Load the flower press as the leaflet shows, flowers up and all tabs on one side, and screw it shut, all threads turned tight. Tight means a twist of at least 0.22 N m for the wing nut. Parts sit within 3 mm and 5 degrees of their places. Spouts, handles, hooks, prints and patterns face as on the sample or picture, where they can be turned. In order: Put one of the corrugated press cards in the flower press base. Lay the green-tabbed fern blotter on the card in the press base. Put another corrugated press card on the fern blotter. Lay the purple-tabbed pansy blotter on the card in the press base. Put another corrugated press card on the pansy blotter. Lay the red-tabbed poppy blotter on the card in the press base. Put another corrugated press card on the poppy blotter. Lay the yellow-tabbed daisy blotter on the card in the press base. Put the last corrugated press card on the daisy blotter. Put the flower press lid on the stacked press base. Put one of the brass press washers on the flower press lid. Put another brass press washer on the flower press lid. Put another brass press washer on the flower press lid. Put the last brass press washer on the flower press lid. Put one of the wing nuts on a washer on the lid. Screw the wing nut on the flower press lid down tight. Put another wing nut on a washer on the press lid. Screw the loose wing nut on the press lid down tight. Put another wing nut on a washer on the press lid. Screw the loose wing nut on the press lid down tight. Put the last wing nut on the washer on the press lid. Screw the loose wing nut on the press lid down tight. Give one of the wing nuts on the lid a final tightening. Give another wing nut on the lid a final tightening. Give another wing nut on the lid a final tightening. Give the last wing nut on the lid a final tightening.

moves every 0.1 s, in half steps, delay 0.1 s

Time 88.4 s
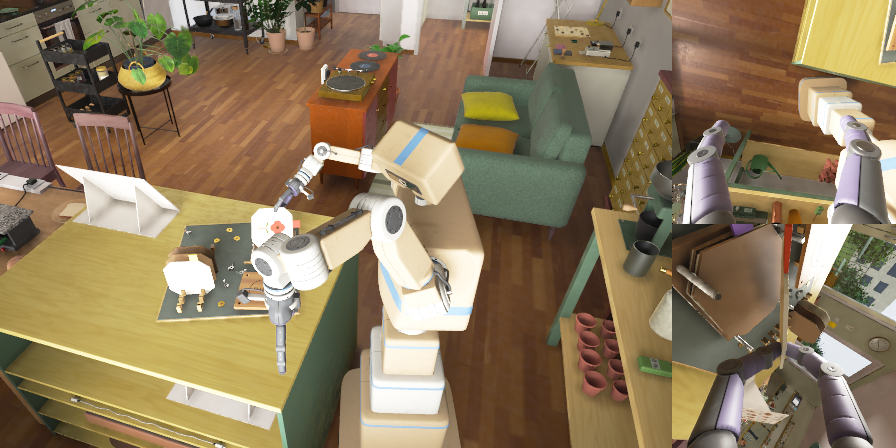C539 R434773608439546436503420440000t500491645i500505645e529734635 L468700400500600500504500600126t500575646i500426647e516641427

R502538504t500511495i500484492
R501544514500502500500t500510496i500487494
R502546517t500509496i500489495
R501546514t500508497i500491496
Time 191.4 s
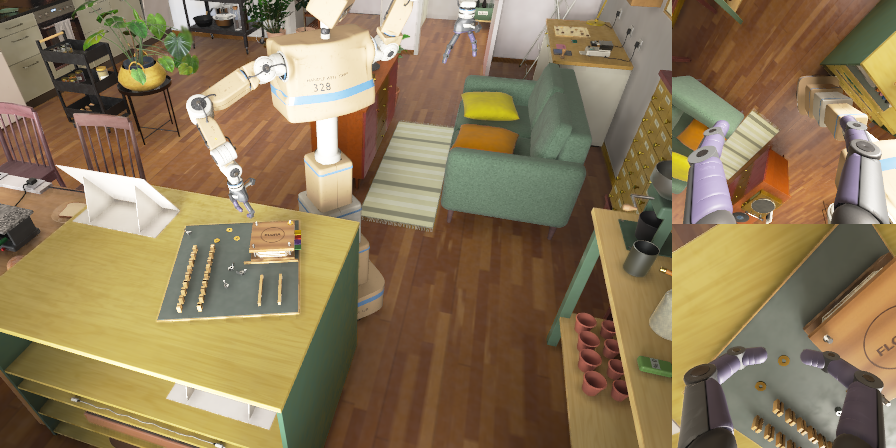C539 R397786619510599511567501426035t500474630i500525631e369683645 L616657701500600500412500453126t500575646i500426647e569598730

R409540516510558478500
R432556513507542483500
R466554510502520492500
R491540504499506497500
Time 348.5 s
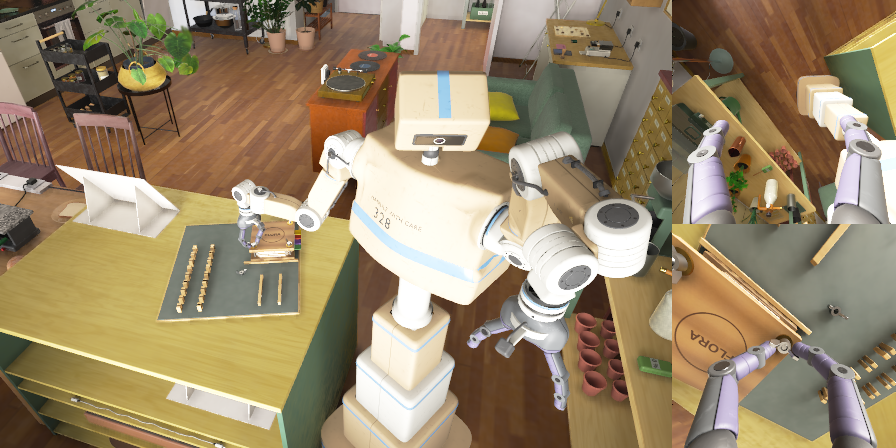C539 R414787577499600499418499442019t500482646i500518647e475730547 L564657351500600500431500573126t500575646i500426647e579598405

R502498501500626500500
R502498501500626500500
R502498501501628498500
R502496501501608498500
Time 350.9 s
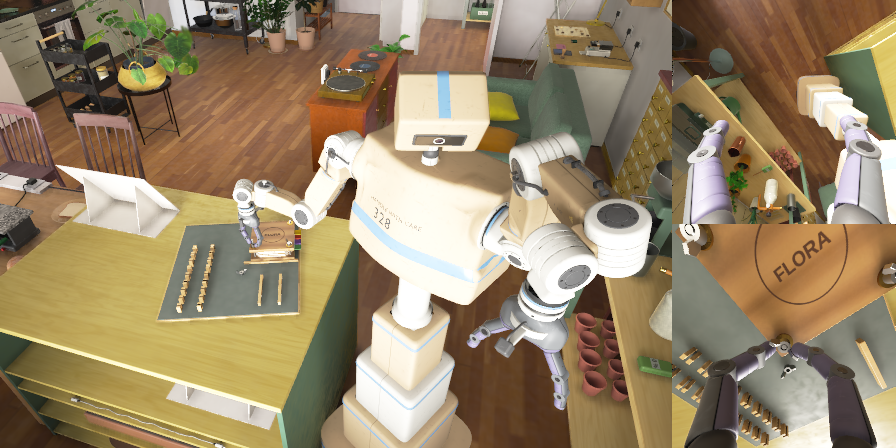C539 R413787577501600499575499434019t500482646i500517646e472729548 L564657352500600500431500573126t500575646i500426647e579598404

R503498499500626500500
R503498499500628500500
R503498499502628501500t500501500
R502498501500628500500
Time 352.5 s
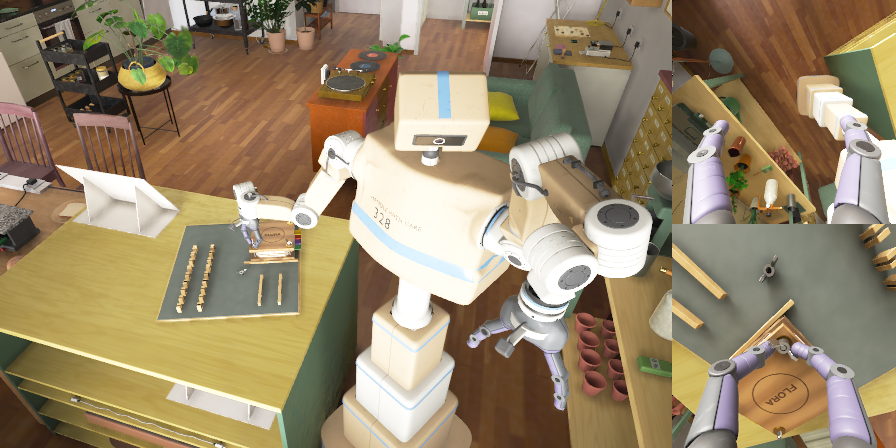C539 R413787577499600500426499567018t500482646i500517647e470728548 L564657351500600500431500573126t500575646i500426647e579598404

hold
R502498501
R502498501
R502496501500492500500
R502488501500450500500t500501499
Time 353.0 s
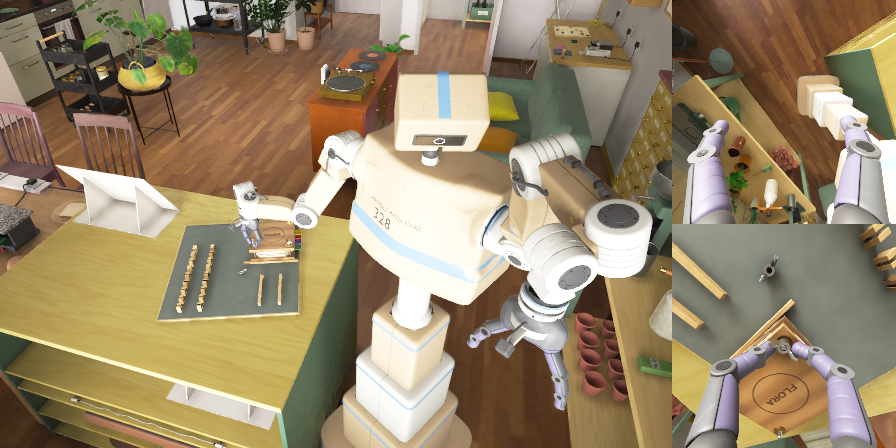C539 R414787576499600500426499567018t500483647i500517647e470728549 L564657351500600500431500573126t500575646i500426647e579598404

R502480501500404500500
R504478500500380500500
R504478500500374500500t500499500
R503482499500376500500
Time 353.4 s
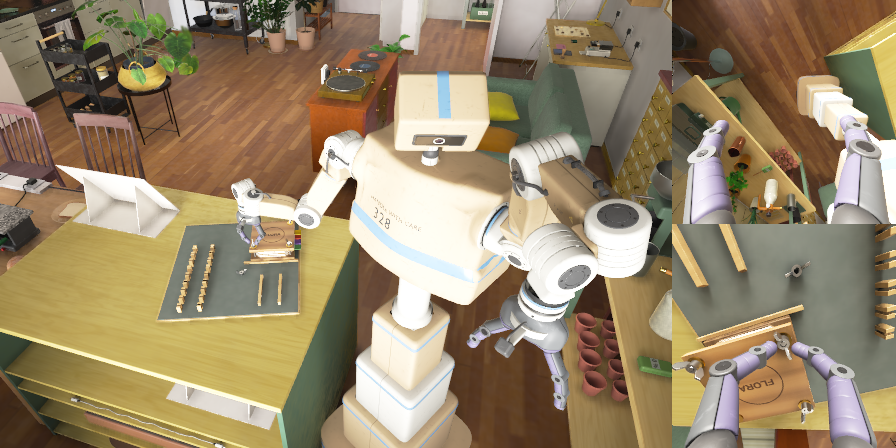C539 R413785577500600500401500517017t500484646i500517646e473729549 L564657352500600500431500573126t500575646i500426647e579598404

R503486499500374500500i500501500
R502490501500372500500
R502494501500376500500
R502496501498374499500
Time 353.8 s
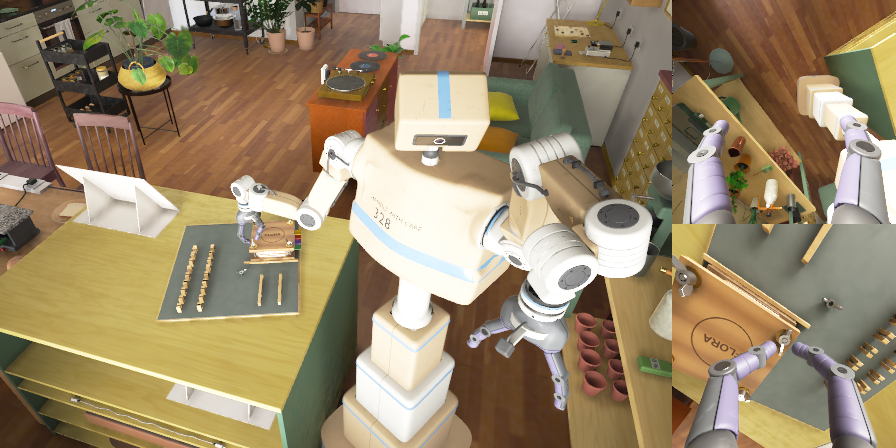C539 R414782577500600500425500434018t500483646i500517646e475730548 L564657351500600500431500573126t500575646i500426647e579598404

R503498499498376499500
R503498499499372502500
R503498499499372502500
R502496501500372500500
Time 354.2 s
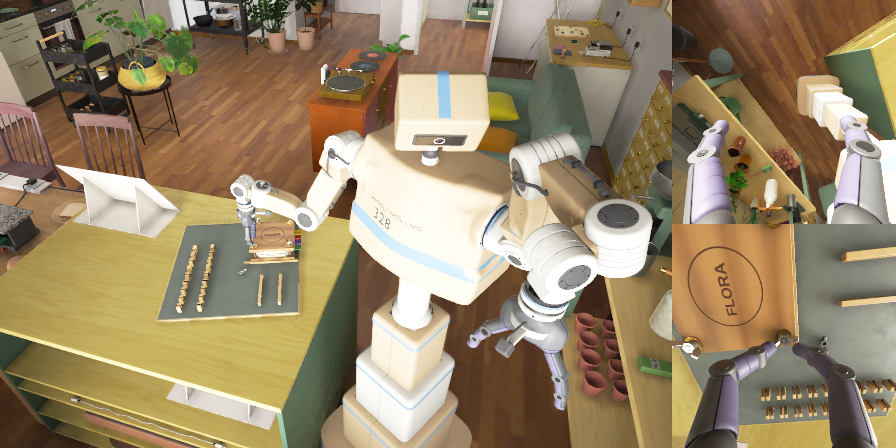C539 R414782577500600499504499400018t500483646i500517646e474730547 L564657351500600500431500573126t500575646i500426647e579598404

R502498501500374500500
R502510501500374500500
R502520501500392500500
R503522499500472500500
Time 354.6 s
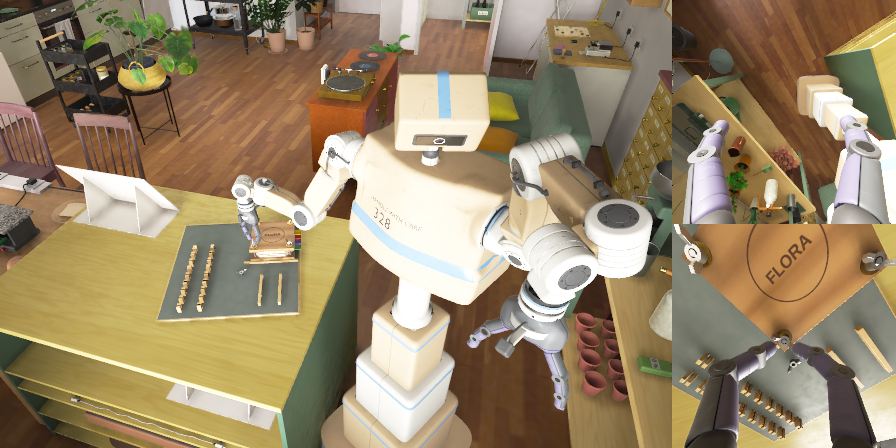C539 R413783577501600500581499441018t500483646i500517646e471729547 L564657351500600500431500573126t500575646i500426647e579598404

R503518499499566502500
R504510500499616502500
R503502502500628500500
R503498499500628500500i500499500
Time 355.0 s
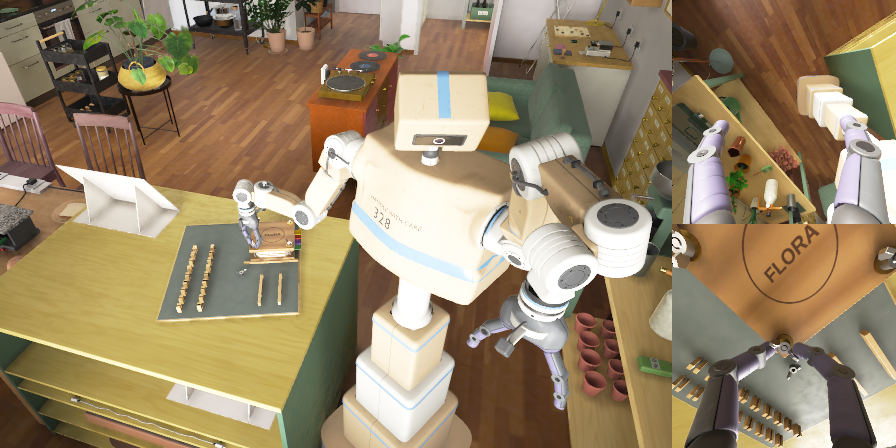C539 R413787577500600499567499426019t500483646i500518647e473729548 L564657352500600500431500573126t500575646i500426647e579598404

R503498499502626501500
R503496499502624501500
R503496502500628500500i500499500
R502498501500626500500
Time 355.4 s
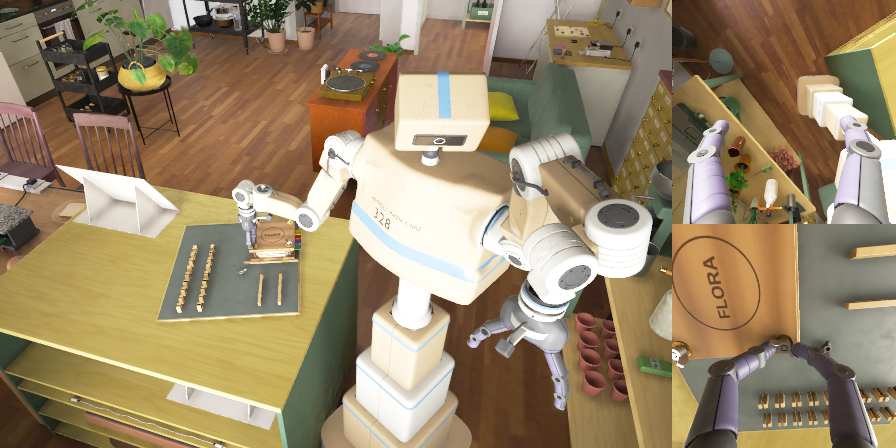C539 R414787576500600500483500401019t500482646i500518647e475730547 L564657351500600500431500573126t500575646i500426647e579598404

R502498501500624500500
R502498501500626500500i500498500
R502498501500626500500
R502498501500624500500
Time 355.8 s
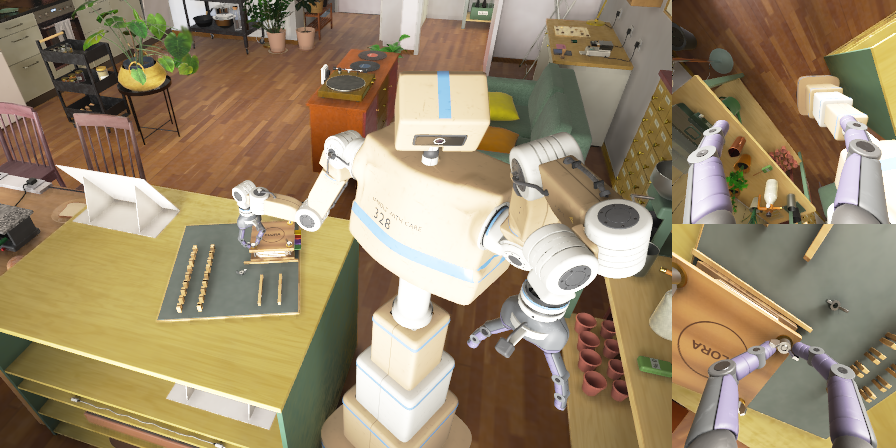C539 R414788577499600500412499452019t500482646i500518647e475730547 L564657351500600500431500573126t500575646i500426647e579598404

R503498499500628500500
R503498499500626500500
R502498501500626500500
R502498501500616500500
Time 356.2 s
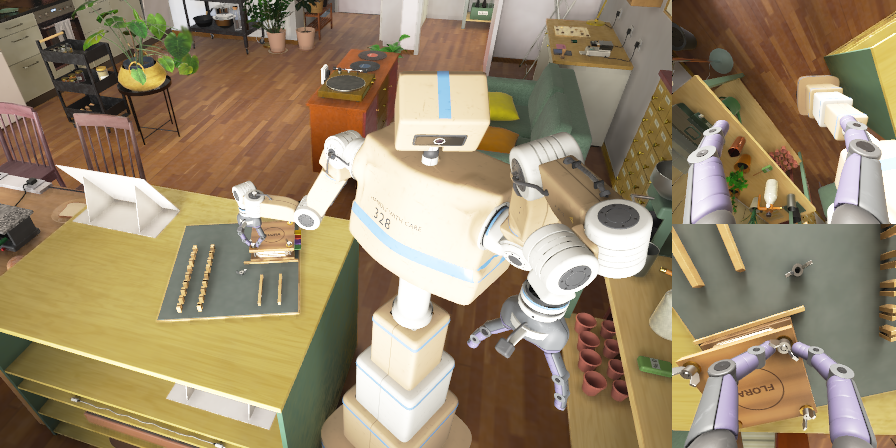C539 R414788576499600500408499539019t500482646i500517647e473729548 L564657351500600500431500573126t500575646i500426647e579598404

R502498501500608500500t500501500
R502496501500604500500i500499499
R503496499500598500500
R503498499500562500500t500501500
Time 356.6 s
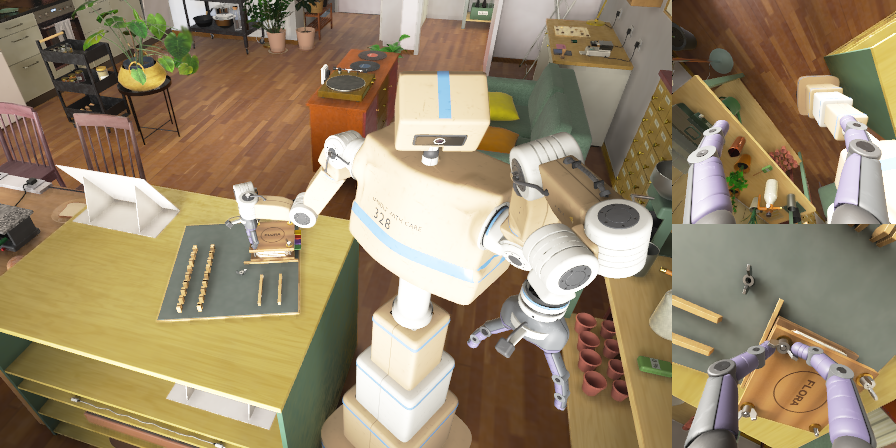C539 R414788577500600501463499593019t500482646i500517647e469727549 L564657351500600500431500573126t500575646i500426647e579598404

Rt500501500
hold
hold
R501470498
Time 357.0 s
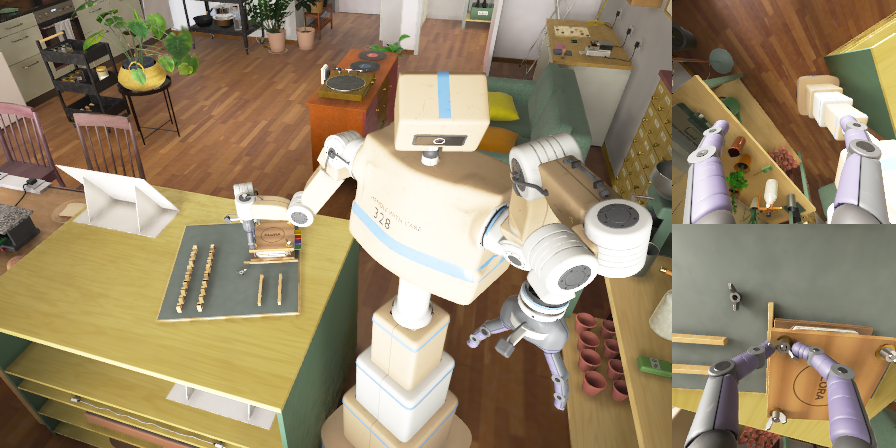C539 R414788576500600501490499599019t500482646i500517646e467726548 L564657351500600500431500573126t500575646i500426647e579598404

R496446486500498500500
R486454452500492500500t500502500
R476480419498488499500t500501499
R472518409498488499500i500500501
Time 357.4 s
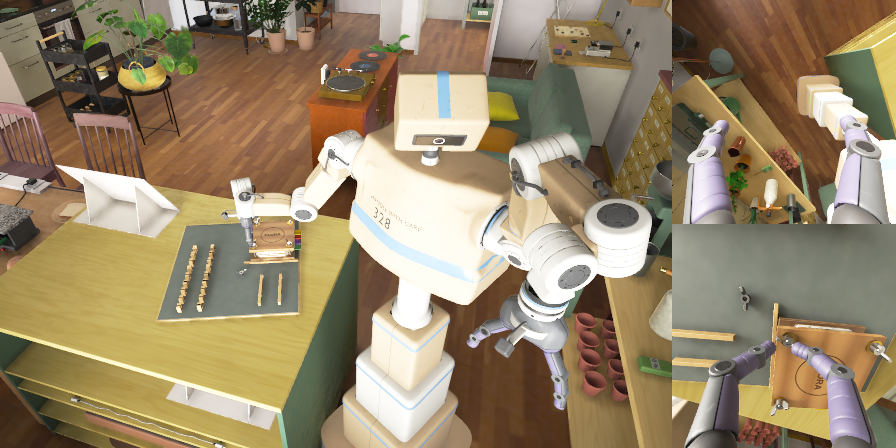C539 R412781573500600501487499599017t500483646i500516646e468725554 L564657352500600500431500573126t500575646i500426647e579598404

R476548423498490499500t500499500
R486558452499492502500
R496552479
R503532495
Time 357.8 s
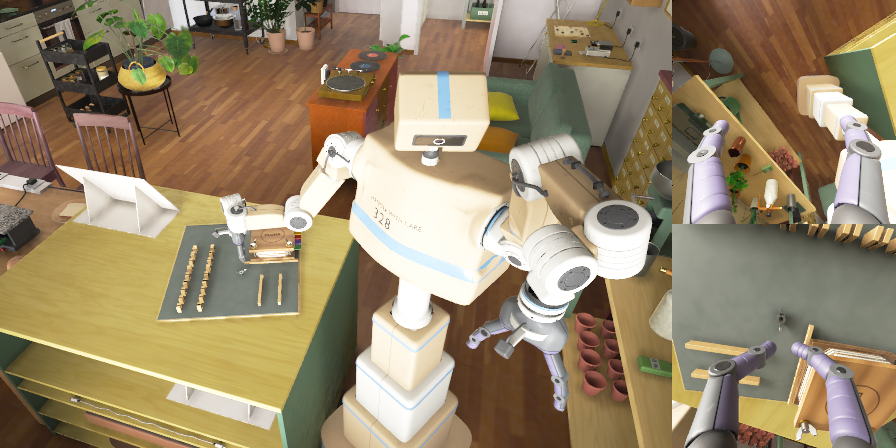C539 R407789557501600500480500598018t500483646i500517647e464726540 L564657351500600500431500573126t500575646i500426647e579598404

hold
R503498502500500500500
hold
hold
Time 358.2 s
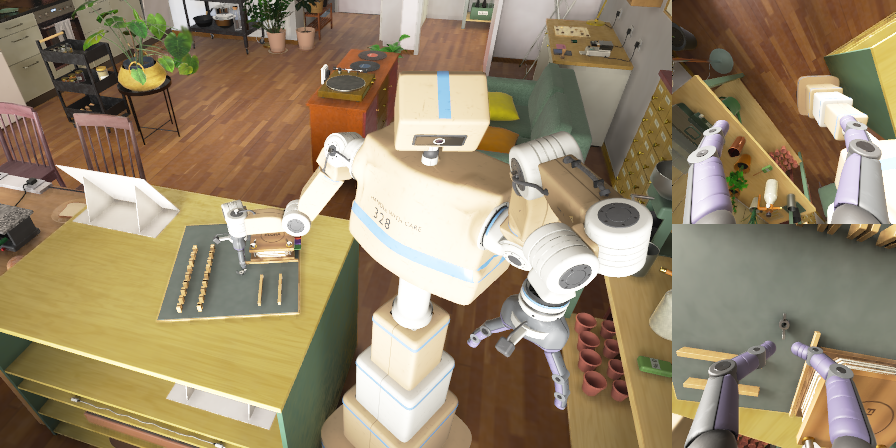C539 R407793557500600500479500598018t500482646i500517647e464726536 L564657352500600500431500573126t500575646i500426647e579598405

R502514501
R502530501499498502500
R503536499
R502532501
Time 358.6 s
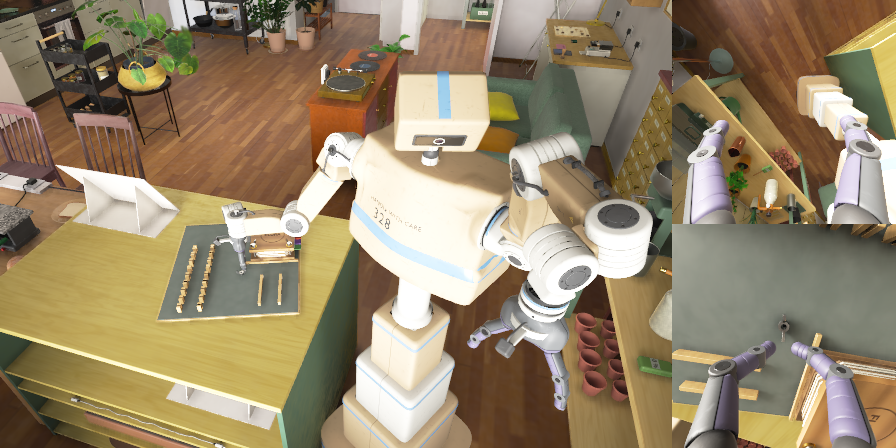C539 R407796557500600500479500598018t500482646i500517647e463725535 L564657351500600500431500573126t500575646i500426647e579598405

R502528501
R502522501502498501500
R503512499
hold
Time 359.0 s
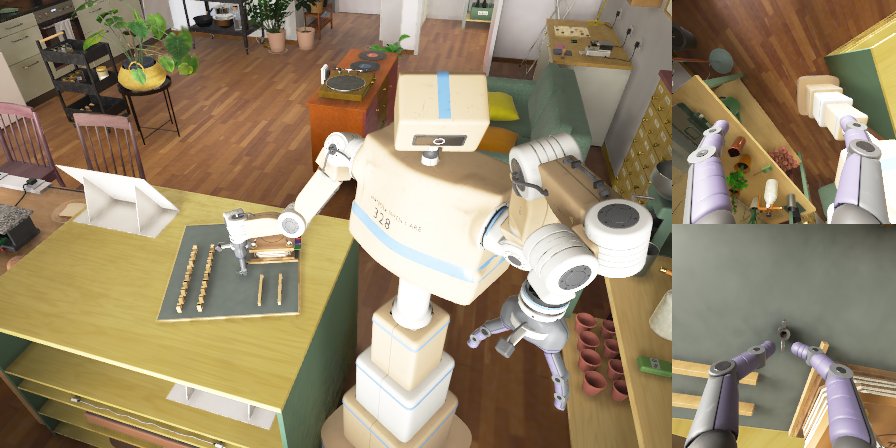C539 R407803557500600500478500598018t500482646i500517647e462725532 L564657351500600500431500573126t500575646i500426647e579598405

hold
hold
Rt500505500i500494500
hold
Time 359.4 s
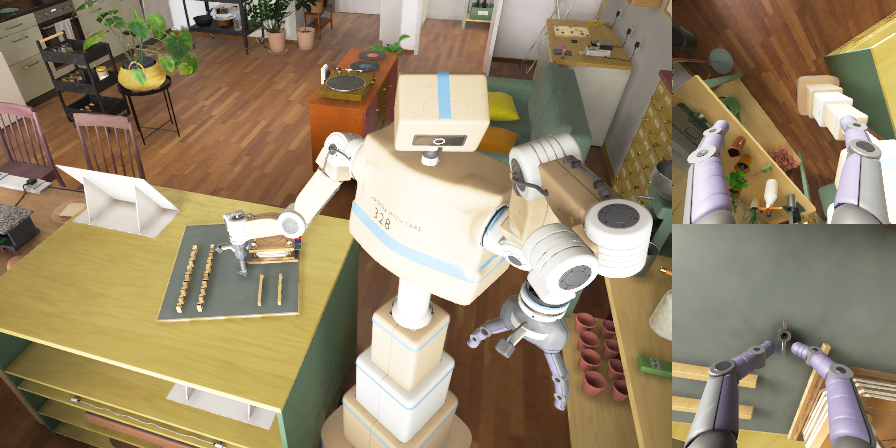C539 R407803557500600500478500598018t500482646i500516647e462725532 L564657351500600500431500573126t500575646i500426647e579598405

Rt500506500i500494500
Rt500506500i500494500
Rt500505500i500494500
Rt500506500i500494500
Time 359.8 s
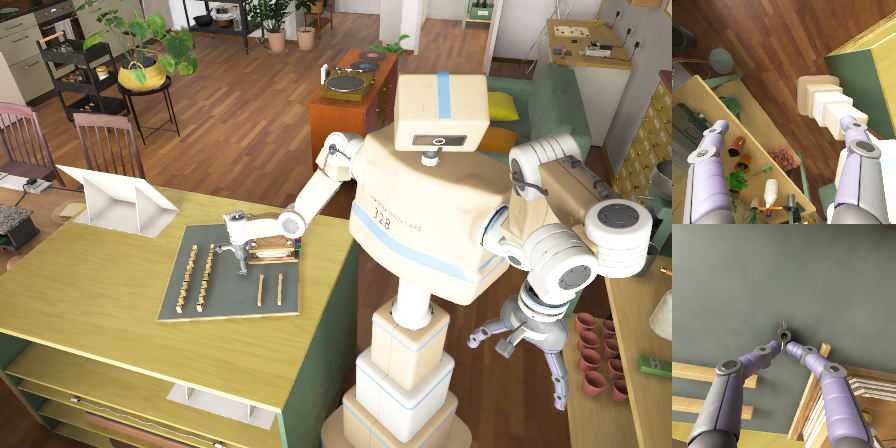C539 R407803557500600500478500598003t500490646i500509647e462725532 L564657351500600500431500573126t500575646i500426647e579598405

Rt500502499i500496498
Rt500505497i500491495
Rt500508496i500487493
Rt500509495i500486493
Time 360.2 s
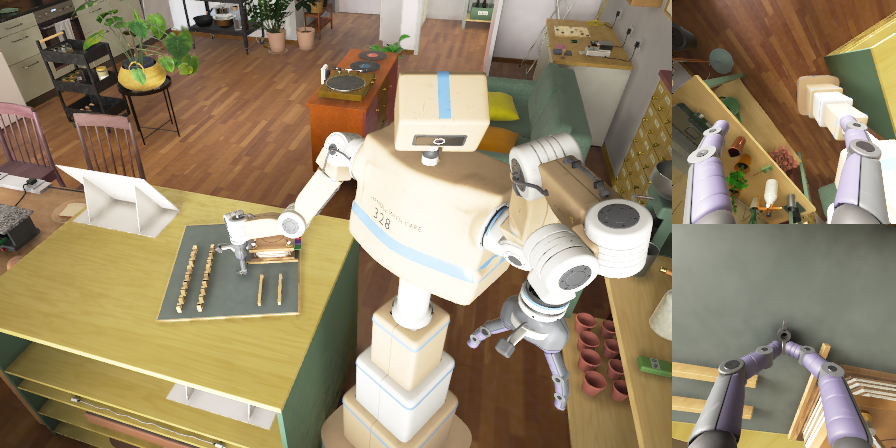C539 R407803557500600500478500598000t500491646i500508647e462725532 L564657351500600500431500573126t500575646i500426647e579598405

R502486501t500509496
R503464502
R502440504
R503418502
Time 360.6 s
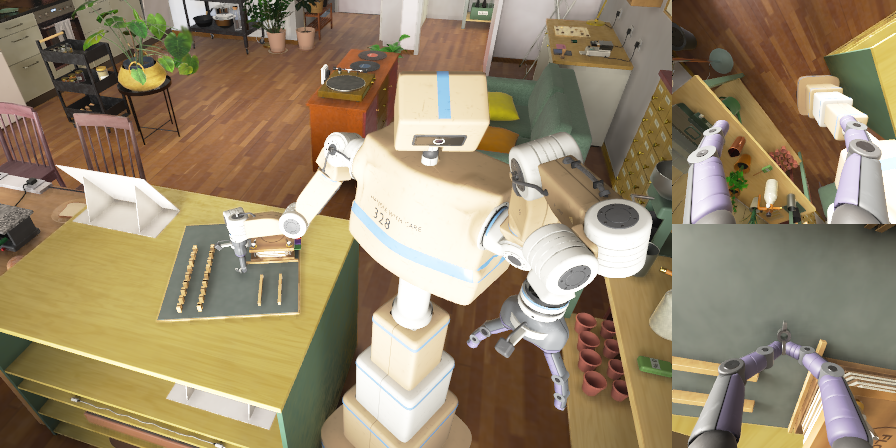C539 R407799557500600500478500597000t500492646i500507647e463725533 L564657351500600500431500573126t500575646i500426647e579598405

R502408501
R500404500e509496579
R503418499e509492572
R504436500e504490553
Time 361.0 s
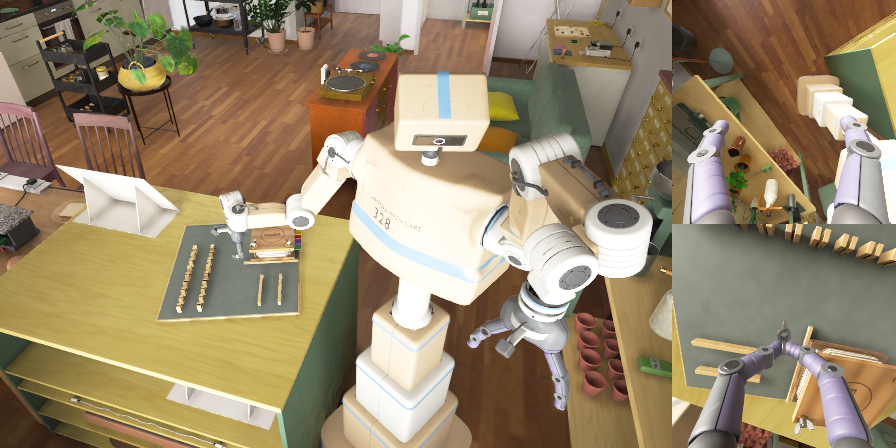C539 R406781557499600501478499597000t500492646i500507647e465726545 L564657351500600500431500573126t500575646i500426647e579598405

R504460500
R502480501
hold
hold
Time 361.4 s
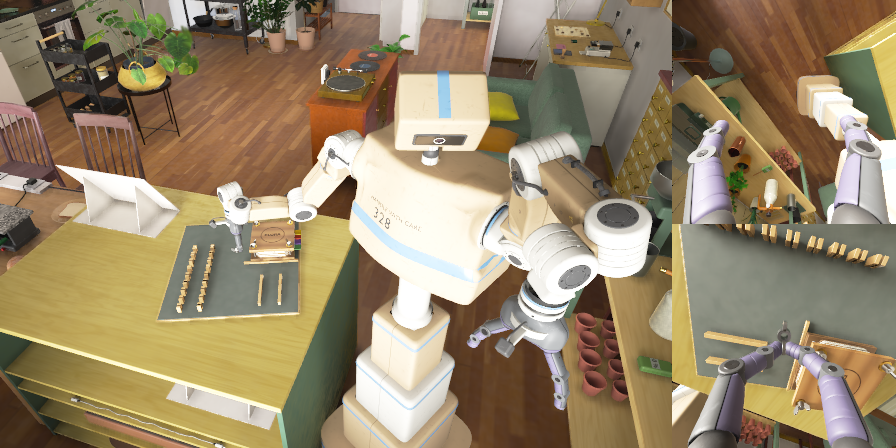C539 R406775557500600501478499597000t500492646i500507647e466724553 L564657351500600500431500573126t500575646i500426647e579598404

R504496500
hold
hold
B501501497
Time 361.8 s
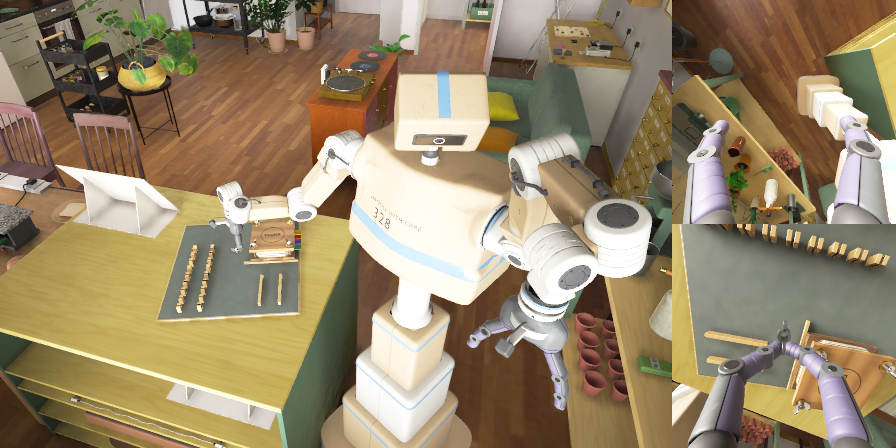C539 R407775557500600500478500598000t500492646i500507647e466724553 L564657351500600500431500573126t500575646i500426647e579598405

B504504487
B508508472
B512511457
B516514444
